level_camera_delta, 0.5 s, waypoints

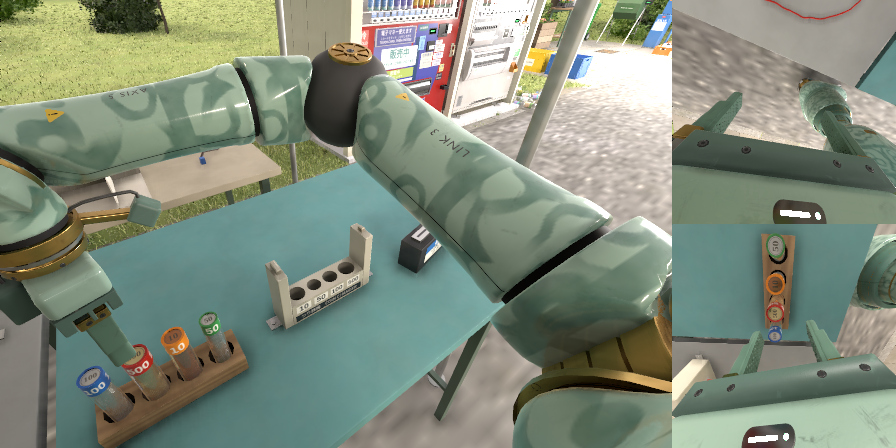R -255 310 201, 0 100 -1, 78 0 -63, 60. L -494 176 -234, 0 100 0, 72 0 69, 110. Base. Head -44 38. Camera 499, 0 61 79, 100 0 0

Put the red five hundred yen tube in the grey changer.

R493538513500532500500 L500500500 B500500500 E500500
